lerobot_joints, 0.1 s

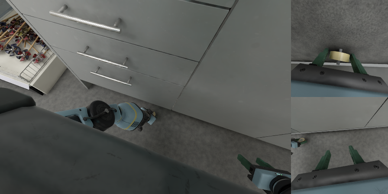R joints 4 68 -2 134 -160 48 47, 414 -360 333, 50 8 -86, 16 -99 0, 58. L joints 85 -4 -128 26 -161 16 -88, 546 66 18, 43 -17 -89, 36 93 0, 69. Torso joints 6. Head 20 66. Camera 301 20 867, 38 14 -91, 34 -94 0
{"right_j1.pos": 4.1, "right_j2.pos": 68.1, "right_j3.pos": -2.3, "right_j4.pos": 134.4, "right_j5.pos": -160.5, "right_j6.pos": 47.8, "right_j7.pos": 47.0, "right_grip.pos": 53, "left_j1.pos": 84.5, "left_j2.pos": -3.9, "left_j3.pos": -127.8, "left_j4.pos": 26.0, "left_j5.pos": -161.1, "left_j6.pos": 15.5, "left_j7.pos": -87.7, "left_grip.pos": 63, "t1.pos": 5.6, "pan.pos": 19.9, "tilt.pos": 66.1}

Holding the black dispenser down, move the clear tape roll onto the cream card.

{"right_j1.pos": 4.1, "right_j2.pos": 68.1, "right_j3.pos": -2.3, "right_j4.pos": 134.4, "right_j5.pos": -160.5, "right_j6.pos": 47.8, "right_j7.pos": 47.0, "right_grip.pos": 53, "left_j1.pos": 84.3, "left_j2.pos": -4.2, "left_j3.pos": -127.9, "left_j4.pos": 25.3, "left_j5.pos": -161.0, "left_j6.pos": 15.2, "left_j7.pos": -87.8, "left_grip.pos": 63, "t1.pos": 5.6, "pan.pos": 19.9, "tilt.pos": 66.0}
